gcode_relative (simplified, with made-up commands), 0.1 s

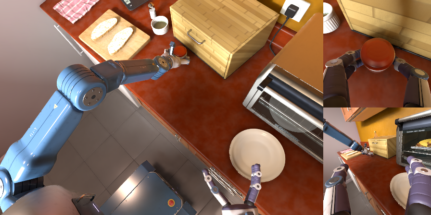R 527 -178 189, 66 75 -6, 75 -66 -10, 126, tips 0 -75 146, 12 74 147, -12 74 147. L 811 300 27, 72 22 -66, 28 -96 -1, 57, tips 0 38 145, 12 -37 147, -12 -36 146. Camera 431 -123 830, 15 35 -92, 69 -71 -15

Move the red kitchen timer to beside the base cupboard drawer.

T2 G91 G1 X0.2 Y0.3 Z0.5 A0.0 B0.0 C0.0 S41.4
T2 M100 (thumb) 0.0 -2.7 -0.4
T2 M100 (index) 0.0 3.0 -0.4
T2 M100 (middle) 0.0 4.0 -0.4
